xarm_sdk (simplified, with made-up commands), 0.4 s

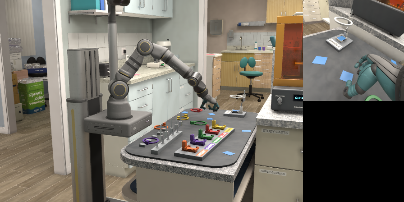R 496 251 58, -24 34 -91, 97 15 -20, 26, tips 13 13 91, 13 66 92, 5 36 62. Base. Camera 970 -1558 481, -41 89 -19, 91 41 -1
arm.set_servo_cartesian([495.9, 251.0, 57.7, -167.4, -21.6, 93.9])
arm.set_gripper_position(277)
arm.move_thumb(13.0, 12.5, 90.6)
arm.move_index(13.0, 66.5, 91.8)
arm.move_middle(5.0, 36.3, 62.4)
base.move(0.0, 0.0, 0.0)

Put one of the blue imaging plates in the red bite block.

arm.set_servo_cartesian([485.1, 334.1, 40.5, -175.5, -25.5, 113.8])
arm.set_gripper_position(276)
arm.move_thumb(13.1, 12.1, 90.6)
arm.move_index(12.9, 65.9, 91.6)
arm.move_middle(5.1, 36.2, 62.9)
base.move(0.0, 0.2, 0.0)
